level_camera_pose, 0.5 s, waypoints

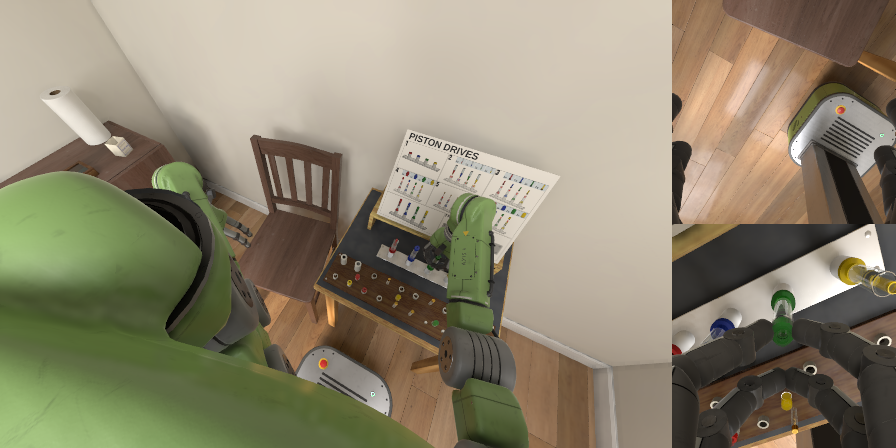R 313 707 330, 0 100 0, 62 0 -78, 9, tips 19 -13 146, 18 12 146, -18 6 145, -18 -4 145. L -338 642 365, 0 100 0, 100 0 4, 126, tips 18 74 147, 18 -74 147, -18 -74 147, -18 74 147. Base. Camera 827, 0 84 55, 100 0 0
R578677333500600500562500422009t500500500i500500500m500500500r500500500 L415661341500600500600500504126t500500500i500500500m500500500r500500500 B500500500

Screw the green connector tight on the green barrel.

R578677337500600500450500413000t500518491i500475487m500478487r500522487
